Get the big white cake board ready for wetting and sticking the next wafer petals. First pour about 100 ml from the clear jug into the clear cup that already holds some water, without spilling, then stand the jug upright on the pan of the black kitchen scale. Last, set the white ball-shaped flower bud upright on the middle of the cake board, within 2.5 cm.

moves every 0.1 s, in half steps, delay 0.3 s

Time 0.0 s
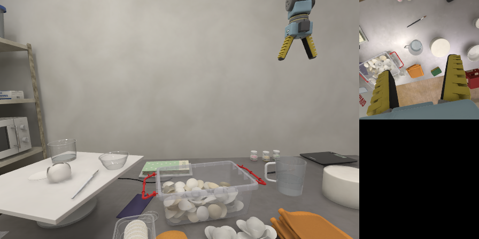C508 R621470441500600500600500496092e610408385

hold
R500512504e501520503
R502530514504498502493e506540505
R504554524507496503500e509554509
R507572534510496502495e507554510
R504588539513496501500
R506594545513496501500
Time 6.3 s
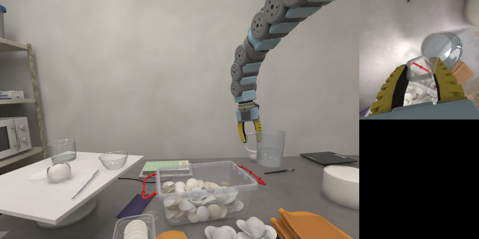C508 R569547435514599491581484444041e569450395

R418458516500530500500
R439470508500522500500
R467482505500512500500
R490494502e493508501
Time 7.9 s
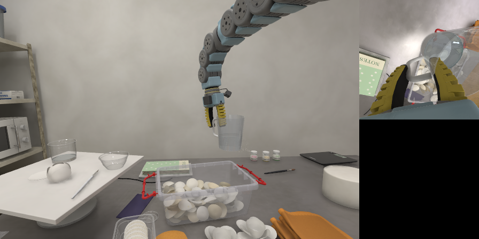C508 R536535447511599488564484425041e547447406

B553494546
B558492549
B561489552
B564485555
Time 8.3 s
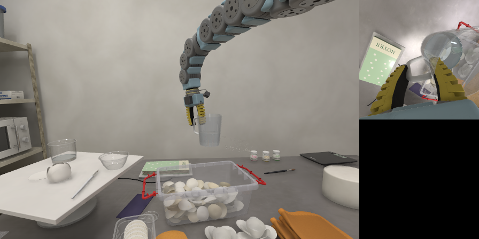C508 R514535463513599490573484434041e530447424

B566482557
B567480559
B566476559
B564473559
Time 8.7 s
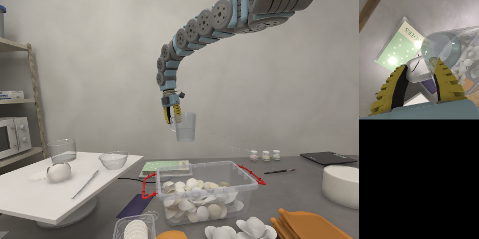C508 R489535480514599491582484445041e513447441

B562471558
B558469556
B554468553
B549469550
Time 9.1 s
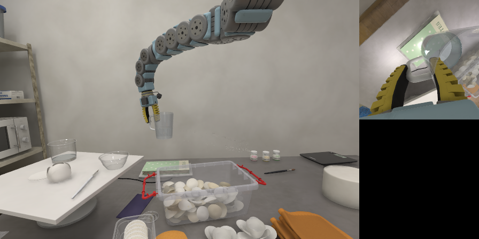C508 R460535495515599494591484461041e490447461

B544469547
B538470543
B533473538
B527477532
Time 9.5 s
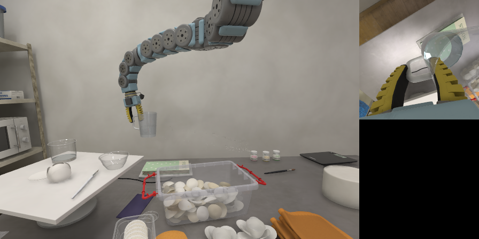C508 R436535504516599497596484476041e471447475

B521480526
B516484520
B511489514
B506494508
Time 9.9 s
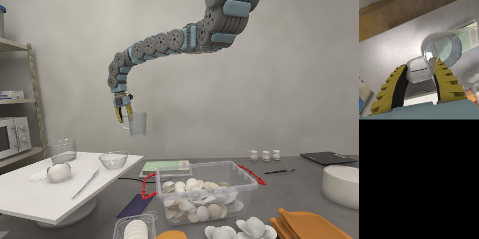C508 R422535507516599499598484488041e457447484

hold
hold
R500498500
hold
